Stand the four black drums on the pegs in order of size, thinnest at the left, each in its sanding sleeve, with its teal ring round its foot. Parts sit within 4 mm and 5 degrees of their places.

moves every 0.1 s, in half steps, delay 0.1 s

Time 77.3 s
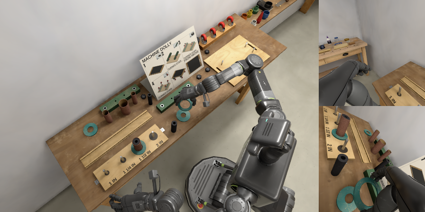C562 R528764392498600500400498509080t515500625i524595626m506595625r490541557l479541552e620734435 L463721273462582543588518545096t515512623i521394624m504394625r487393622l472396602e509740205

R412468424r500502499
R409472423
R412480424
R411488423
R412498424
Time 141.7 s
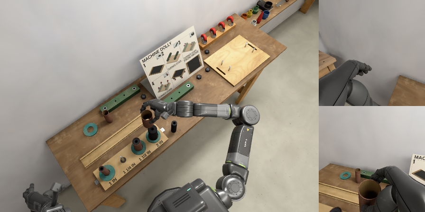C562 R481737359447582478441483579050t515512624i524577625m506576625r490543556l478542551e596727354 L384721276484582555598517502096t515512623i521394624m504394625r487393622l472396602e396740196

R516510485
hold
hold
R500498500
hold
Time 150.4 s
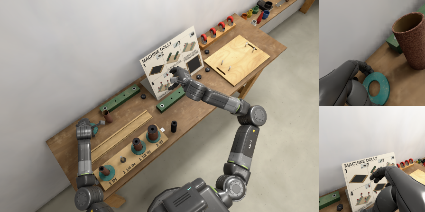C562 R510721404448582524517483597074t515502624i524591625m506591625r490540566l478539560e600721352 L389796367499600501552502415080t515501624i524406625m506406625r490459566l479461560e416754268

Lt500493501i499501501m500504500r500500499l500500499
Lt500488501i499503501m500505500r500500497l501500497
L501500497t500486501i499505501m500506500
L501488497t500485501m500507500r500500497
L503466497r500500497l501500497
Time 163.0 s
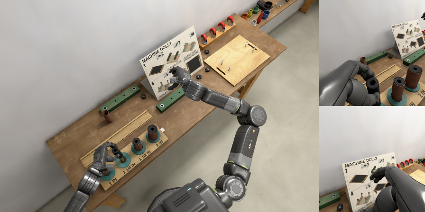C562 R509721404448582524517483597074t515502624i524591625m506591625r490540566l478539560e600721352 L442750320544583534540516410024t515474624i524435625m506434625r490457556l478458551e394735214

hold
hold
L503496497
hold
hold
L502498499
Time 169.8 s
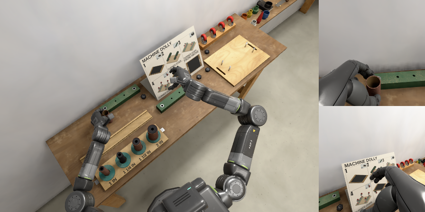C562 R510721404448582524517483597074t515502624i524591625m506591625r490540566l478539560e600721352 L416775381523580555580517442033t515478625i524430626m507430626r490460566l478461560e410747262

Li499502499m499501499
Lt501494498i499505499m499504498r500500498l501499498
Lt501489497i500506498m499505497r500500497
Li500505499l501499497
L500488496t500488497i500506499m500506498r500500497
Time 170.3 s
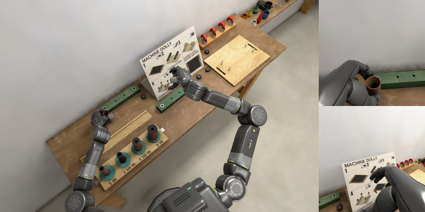C562 R510721404448582524517483597074t515502624i524591625m506591625r490540566l478539560e600721352 L416775381523580555580517442031t515478624i524432625m506432625r490460564l479460558e410747262

L500468496t500488498r500500497l501500498
L502442489501504502500i499506499l500500498
L508420476501508502500m500506499r500500497l500500498
L515412456500514500500
L522414438500518500500r500499497l500499498
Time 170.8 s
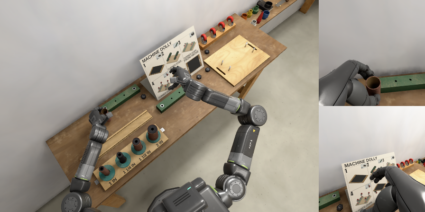C562 R510721404448582524517483597074t515502624i524591625m506591625r490540566l478539560e600721352 L417764379524580554578518440031t514478624i524432625m506432625r490460560l479460554e408742261

L527424425498520501500
L533432419498522501500
L536440414497524499500r500499498l500499498
L537448411497526499500
L537454407498526501500
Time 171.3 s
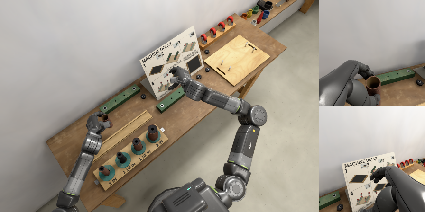C562 R510721404448582524517483597074t515502624i524591625m506591625r490540566l478539560e600721352 L425747360533581549566517427031t514478624i524432625m506432626r490459557l478459552e401735247

L540458403498526501500r500498499
L542464401498524501500
L542470403497524499500
L542478403497522499500e488488428
L540484403497520499500
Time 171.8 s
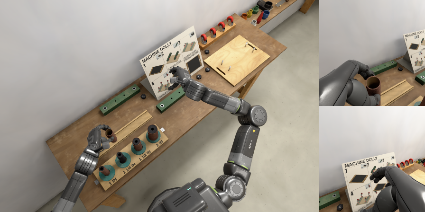C562 R509721404448582524517483597074t515502624i524591625m506591625r490540566l478539560e600721352 L436738336542582540549517415031t514478624i524432625m506432626r490457556l478458551e395732231

L537498416498516501500
L525510437500512500500
L516516462499508498500
hold
hold
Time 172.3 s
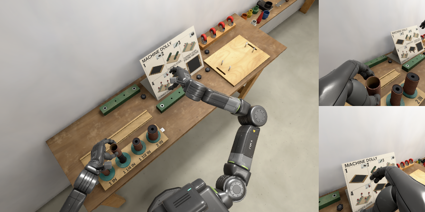C562 R509721403448582524517483597074t515502624i524591625m506591625r490540566l478539560e600721352 L442739320546582535540516410031t514478624i524432625m506432626r490457556l478458551e394732216

hold
hold
L503508497498500501500
L504518499496500500500
L504524500496500500500
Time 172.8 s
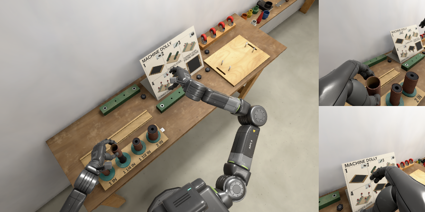C562 R509721403448582524517483597074t515502624i524591625m506591625r490540566l478539560e600721352 L443740320546582534540515409031t514478624i524432625m506432626r490457556l478458551e394732216

L502524499
L501534497
L500548496
L501566497
L501578497
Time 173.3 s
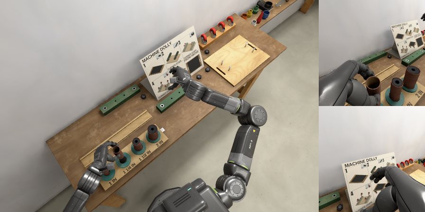C562 R509721403448582524517483597074t515502624i524591625m506591625r490540566l478539560e600721352 L443750320546583533540514409031t514478624i524432625m506432626r490457556l478458551e394735215

L501580497
L500576496
L499558496
L501540497
L501526497
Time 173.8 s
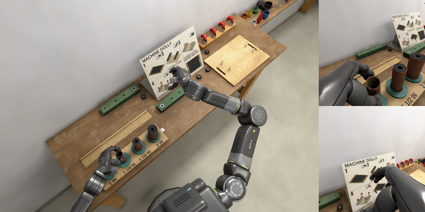C562 R509721404448582524517483597074t515502624i524591625m506591625r490540566l478539560e600721352 L443768320546583532540513409031t514478624i524432625m506432626r490457556l478458551e394743212

L502520499
L501512497
hold
L501502497
hold
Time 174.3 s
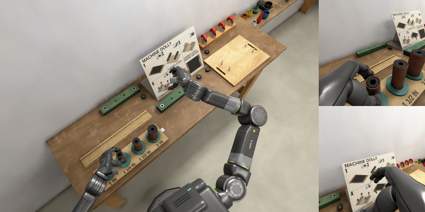C562 R509721403448582524517483597074t515502624i524591625m506591625r490540566l478539560e600720352 L443771320546583533540514409031t515477624i524432625m506432626r490457556l478458551e395745212

hold
Lt500494499i500503500m500503499
L501500497t499500500i500501500m500501500
L501498497t500501500i500499500m500499500
L501494497t500502500i500498500m500498500
L502482499t500502500i500498500m500498500
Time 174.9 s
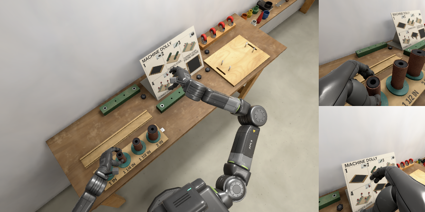C562 R509721404448582524517483597074t515502624i524591625m506591625r490540566l478539560e600721352 L443771320546583533540513409034t515479624i524431626m506430626r490457556l478458551e395745212

L501466497t500503500i500497500m500497500e497480503
L502444489t500507500i500491500m500491500r500502504l501502502
L502430478t500512500i500486500m500486500l500501503
L503414463t500516500i500483500m500483500r500502507l501502506
L502406450t500518500i500482500m500483499l500500504
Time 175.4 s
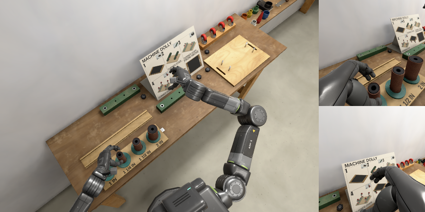C562 R509721404448582524517483597074t515502624i524591625m506591625r490540566l478539560e600721352 L443760318546583533540514409055t515489624i524419626m506418626r490459559l478460553e394740211

L504404443t500515500i499486500m500485499l500500502
L504410443i499491500r500500502l500500502
L505426451r500500502
L503444463
L502470478r500500502l500500501
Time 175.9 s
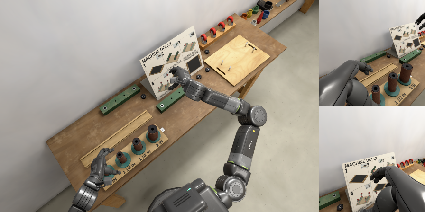C562 R509721403448582524517483597074t515502624i524591625m506591625r490540566l478539560e600721352 L444739305546583533540514409091t514506624i523401626m506401625r490459565l478460558e395732203

L501488491
hold
Ll501501501
hold
hold
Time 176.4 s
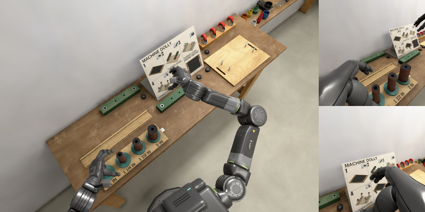C562 R509721404448582524517483597074t515502624i524591625m506591625r490540566l478539560e600721352 L444737303546583533540513409091t514506624i523401626m506401625r490459566l479461559e395731201

hold
hold
hold
hold
hold
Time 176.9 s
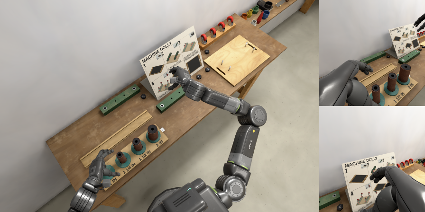C562 R509721403448582524517483597074t515502624i524591625m506591625r490540566l478539560e600721352 L444737303546583533540513409091t514506624i523401626m506401625r490459566l479461560e395731201

done
